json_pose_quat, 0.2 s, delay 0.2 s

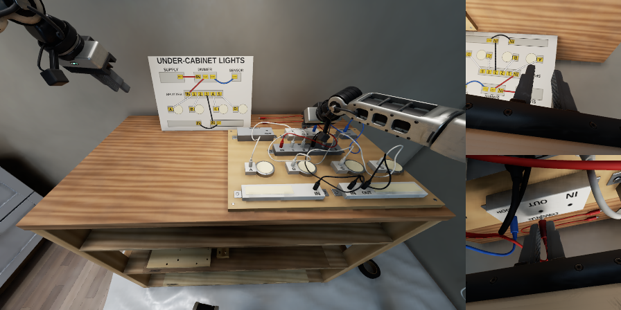R 715 -202 80, 67 12 -74, -17 98 0, 11. L 531 399 256, 58 -5 -82, 8 100 0, 26. Base. Head 8 41. Camera 123 12 400, 75 11 -66, 15 -99 0
{"right": {"position": [0.715, -0.202, 0.080], "rotation": [0.362, -0.081, 0.928, 0.032], "gripper": 0.011}, "left": {"position": [0.531, 0.399, 0.256], "rotation": [0.303, 0.041, 0.952, -0.011], "gripper": 0.026}, "base": [0.000, 0.000, 0.000], "head": [0.148, 0.717]}

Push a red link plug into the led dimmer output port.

{"right": {"position": [0.714, -0.202, 0.078], "rotation": [0.366, -0.081, 0.927, 0.033], "gripper": 0.000}}
